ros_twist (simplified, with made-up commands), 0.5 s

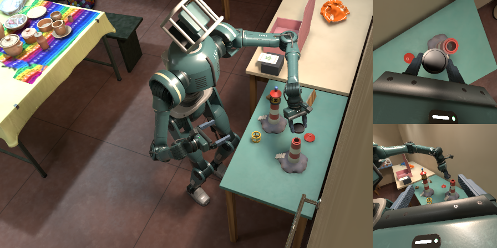R 370 -221 402, 28 96 -8, 96 -27 11, 110. L 567 122 218, 32 -14 -94, -43 -90 -1, 57. Base. Camera 1083 -965 1713, -50 40 -77, 73 67 -13

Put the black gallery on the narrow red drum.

right_twist: {linear: {x: 0.000, y: 0.000, z: 0.000}, angular: {x: 0.00, y: 0.00, z: 0.00}}
right_gripper: {position: 0.110}
left_twist: {linear: {x: 0.003, y: -0.064, z: 0.008}, angular: {x: 0.00, y: 0.00, z: -0.21}}
left_gripper: {position: 0.050}
cmd_vel: {linear: {x: 0.000, y: 0.000}, angular: {z: 0.000}}
